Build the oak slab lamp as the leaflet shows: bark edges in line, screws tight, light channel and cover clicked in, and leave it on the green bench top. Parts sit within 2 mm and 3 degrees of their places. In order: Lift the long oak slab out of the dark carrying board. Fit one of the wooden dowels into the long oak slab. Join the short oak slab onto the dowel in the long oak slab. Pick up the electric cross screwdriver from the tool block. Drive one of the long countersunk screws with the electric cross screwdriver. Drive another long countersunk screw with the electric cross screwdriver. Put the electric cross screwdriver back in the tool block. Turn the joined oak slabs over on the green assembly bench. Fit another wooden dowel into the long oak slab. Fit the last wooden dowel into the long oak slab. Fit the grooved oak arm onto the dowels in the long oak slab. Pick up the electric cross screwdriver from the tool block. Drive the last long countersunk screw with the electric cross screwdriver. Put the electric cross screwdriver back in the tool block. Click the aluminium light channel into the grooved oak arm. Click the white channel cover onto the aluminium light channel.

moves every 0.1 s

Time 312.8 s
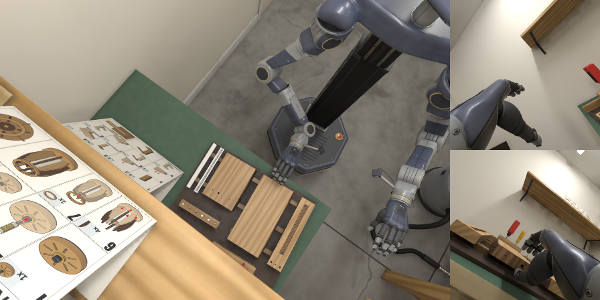C577 R561800292457550425475413457044t515517624i521576626m504577625r488577622l473579609e545772402 L622746238459558429529582550096t515512623i521394624m504394625r487393622l472396602e705775331

R498501498
R496503494
R494504491
R493505489
R493504489
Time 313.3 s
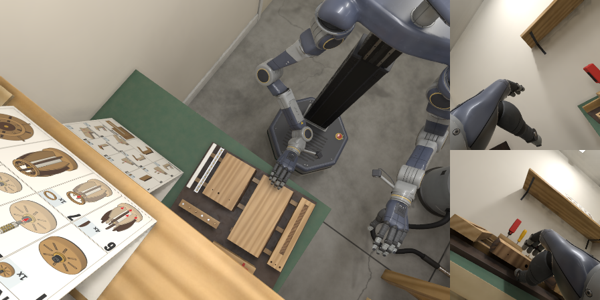C577 R558802287457550425475413457044t515517624i521576626m504577625r488577622l473579609e546772399 L622746238459558429529582550096t515512623i521394624m504394625r487393622l472396602e705775331

R494502490
R495501491
R495500492
R495500493
R495500494499501500500
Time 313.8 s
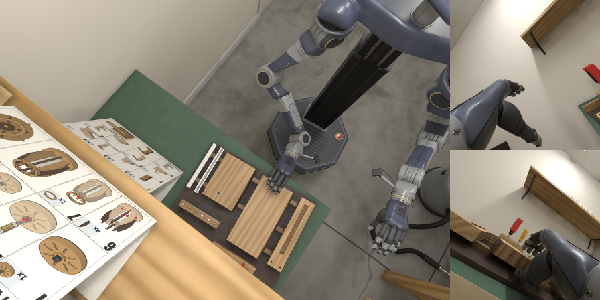C577 R555803283457550425475414457045t515517624i521576626m504577625r488577622l473579609e547772396 L622746238459558429529582550096t515512623i521394624m504394625r487393622l472396602e705775331

hold
R499500500500500500500
hold
hold
hold
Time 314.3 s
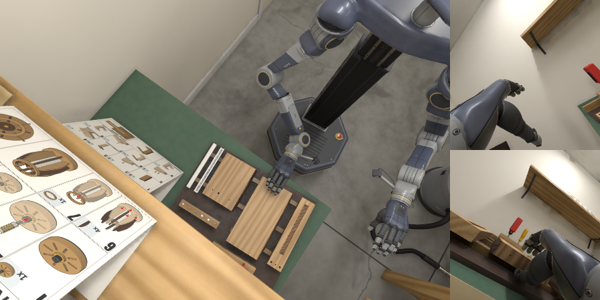C577 R555803282457550425474414457044t515517624i521576626m504577625r488577622l473579609e547772395 L622746238459558429529582550096t515512623i521394624m504394625r487393622l472396602e705775331

Rt500499500i500494500m500495500r500495500l500496500
hold
Ri500494500m500495500r500495500l500496500
Ri500494500m500495500r500495500l500495500
Ri500494500m500495500r500495500
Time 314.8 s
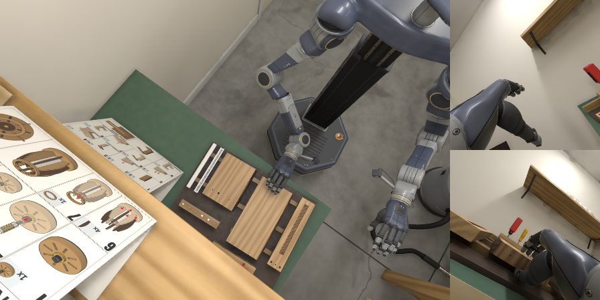C577 R555803282456550425474414457037t516517624i521568626m504570625r488570622l473573609e547772395 L622746238459558429529582550096t515512623i521394624m504394625r487393622l472396602e705775331

Ri500494500m500495500r500495500l500495500
Ri500494500m500495500r500495500l500495500
Ri500499500m500495500r500495500l500495500
Rm500495500r500495500l500495500
Rt500508499i500493498m500498499r500493500l500492500
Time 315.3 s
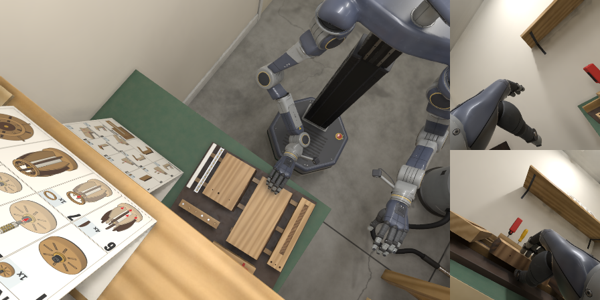C577 R555803282456550425475413457033t516516624i521565626m504564626r488563622l472566609e547772395 L622746238459558429529582550096t515512623i521394624m504394625r487393622l472396602e705775331

Rt502527494i499483495m500494497
Rt504544485i499475491m500489495r500494498
R499500500t505549479i499474488m501487494r501491497
R499498500t505549479i498473488m501486494l500499500
R499495500r501491497l500498500
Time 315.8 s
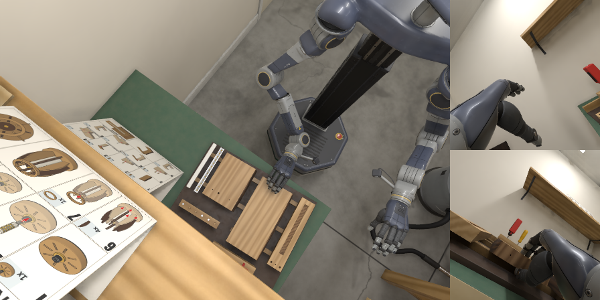C577 R555802282456549425476413458029t516519624i521563626m504564625r487562623l472559609e547772395 L622746238459558429529582550096t515512623i521394624m504394625r487393622l472396602e705775331

R498492499
R498487498502500498500i498472488m500485494
R497480497
R496474496503500497500
R494469495503501497500t504545481i500471487r501489496
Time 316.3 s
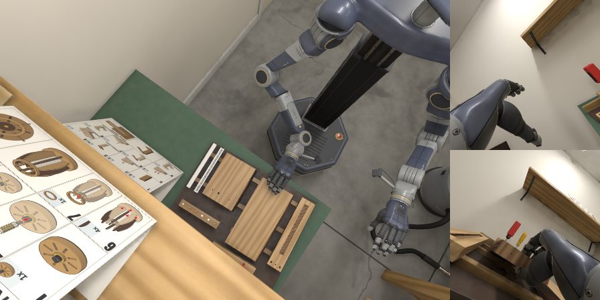C577 R554793280457551426474414455026t515522623i518562626m504563625r487562623l472558609e545771396 L622746238459558429529582550096t515512623i521394624m504394625r487393622l472396602e705775331

R494466493
R494465492502500498500
R495465491502500498500
R494465491503500498500i498475488m501490495
R493465489504500497500
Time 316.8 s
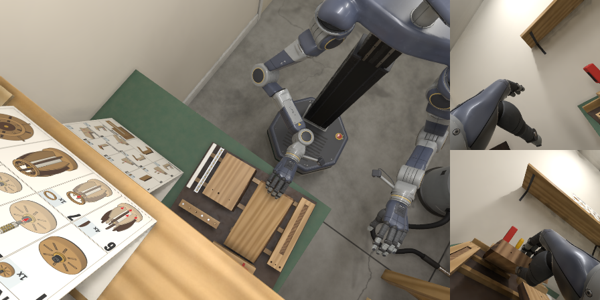C577 R550776275459557429471418451022t516522624i522559625m504560624r487559622l472558609e542769395 L622746238459558429529582550096t515512623i521394624m504394625r487393622l472396602e705775331

R491465487505501496500
R490466485507501495500t504544480r501491496l501498499e485482476
R489468484510500494500e481475472
R488470482511500493500e482472469
R487471480511500493500e485469467
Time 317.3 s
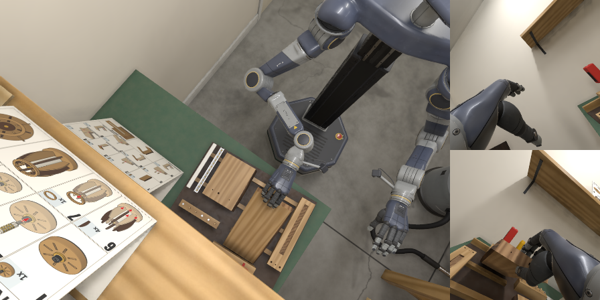C577 R545760265466573441463432437022t516523624i521559625m505560624r487559622l473558609e534758382 L622746238459558429529582550096t515512623i521394624m504394625r487393622l472396602e705776331

R486473478512501493500e487465467
R485476477512501492500e490463467
R486479478511501493500e494466471
R487483480509500494500e498471475
R490487484507500495500e500477480
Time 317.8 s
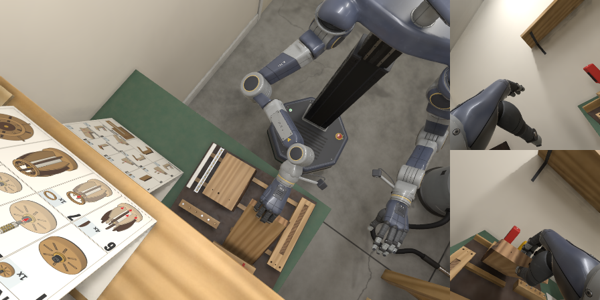C577 R538750253476588458456452424022t516523624i521559625m505560624r487559622l473558609e529740365 L622746238459558429529582550096t515512623i521394624m504394625r487393622l472396602e705775331

R493492489505501497500
R495495493502501498500
R498498497501500499500
hold
hold
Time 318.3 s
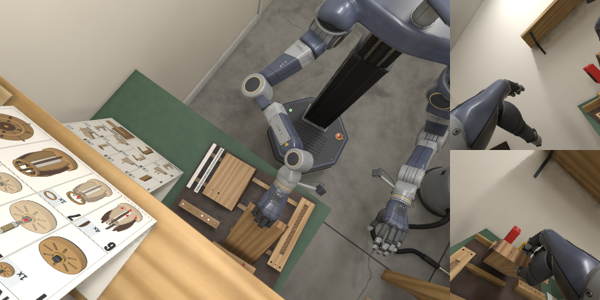C577 R536748251479590462455457422022t516523624i521559625m505560624r487559622l473558609e530735361 L622746238459558429529582550096t515512623i521394624m504394625r487393622l472396602e705776330

Rm499492496l500499500
hold
hold
hold
hold
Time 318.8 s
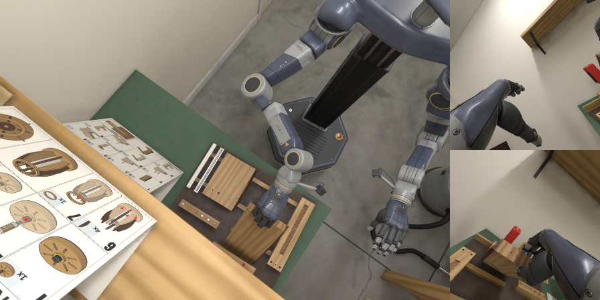C577 R536748251478590462455457422022t516523624i521559625m503560624r487559622l472558609e530735361 L622746238459558429529582550096t515512623i521394624m504394625r487393622l472396602e705776330

hold
hold
hold
R499501501t502524493i499487495m501496498r501495498
Rt500499500i500499500m500499500r500499500l500500501
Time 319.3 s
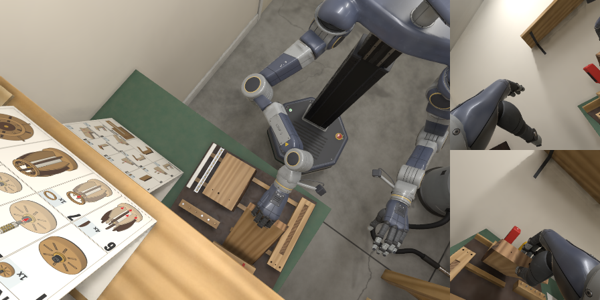C577 R536748251478590462455457422023t516522624i521560625m504560624r487559622l472558609e530735361 L622746238459558429529582550096t515512623i521394624m504394625r487393622l472396602e705776330

Rt500499500i500502500m500501500r500502500l500502500
Rt500498500i500503500m499503500r500503500l500503500
Rt500499499i500505500m500505500r500505500l500505499
R500501501t500497500i500511500m500510501r500511500l501509500
Rt499500500r500511500l500510500
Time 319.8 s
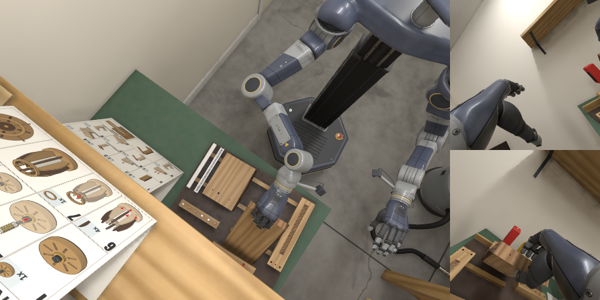C577 R536749251478590462454456422039t515514624i521568625m503567625r487567622l473565609e530735361 L622746238459558429529582550096t515512623i521394624m504394625r487393622l472396602e705776330

Rt500504501m500506501l500511500
R499501500t500507500
R498504498t500509500m501502500
R497508496t499509500l500502500
R496511495t499508500
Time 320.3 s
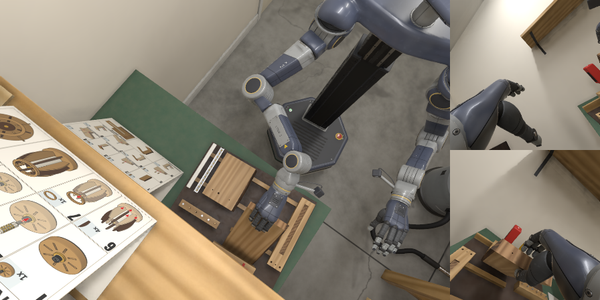C577 R535751249478590462454457422039t515518625i521572625m504572625r487573622l472574609e530736361 L622746238459558429529582550096t515512623i521394624m504394625r487393622l472396602e705776330

R496511495t500508500
R497509495
R498505497
R499502499t500505499
hold
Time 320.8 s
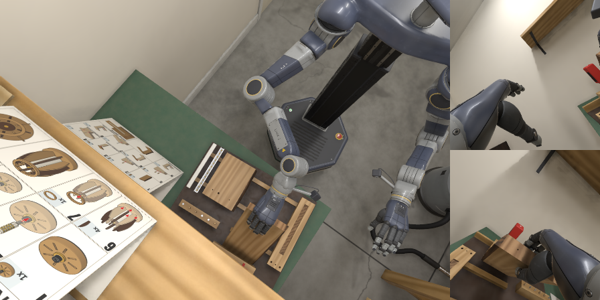C577 R534755247478590462454456422036t515521625i521572625m504572625r487573622l472575609e531737360 L622746238459558429529582550096t515512623i521394624m504394625r487393622l472396602e705776330

Rt500504499
hold
Rt501503499
hold
Rt501503499
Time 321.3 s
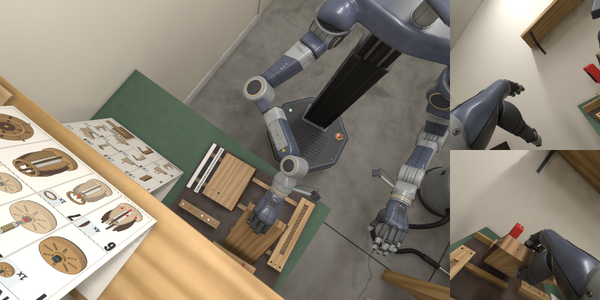C577 R534755247478590462454456422036t515521624i521572625m504572625r487573622l472575609e532737360 L622746238459558429529582550096t515512623i521394624m504394625r487393622l472396602e705776330

Rt501503500
hold
Rt500503500
hold
hold
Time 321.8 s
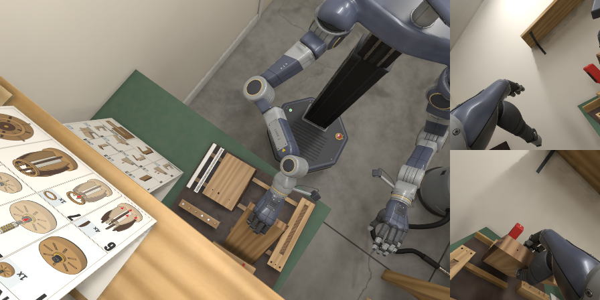C577 R534755247478590462454456422037t515520624i521572625m504572625r487573622l472575609e531737361 L622746238459558429529582550096t515512623i521394624m504394625r487393622l472396602e705776330

R500499501
hold
hold
hold
hold
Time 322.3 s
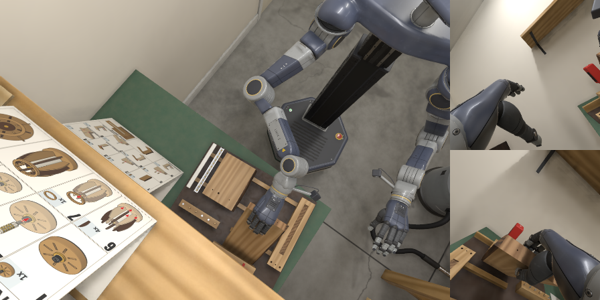C577 R534755247478590462454456422037t515520624i521572625m504572625r487573622l472575609e531737361 L622746238459558429529582550096t515512623i521394624m504394625r487393622l472396602e705776330

Re497493500
Re491480500
Re488471500
Re489467499
Re491467499
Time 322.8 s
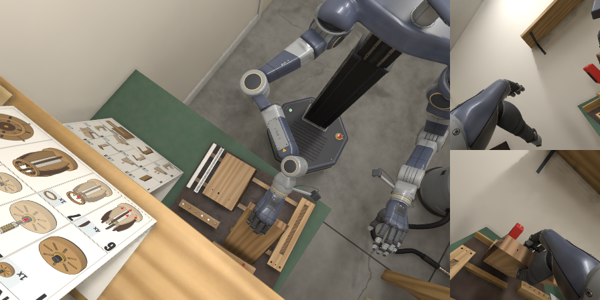C577 R534755247478590462454456422037t515520624i521572625m504572625r487573622l472575609e527727361 L622746238459558429529582550096t515512623i521394624m504394625r487393622l472396602e705775331

Re494466497
Re497464495
Re499465496
Rt501503499e502466495 Le499500500
Re503474496
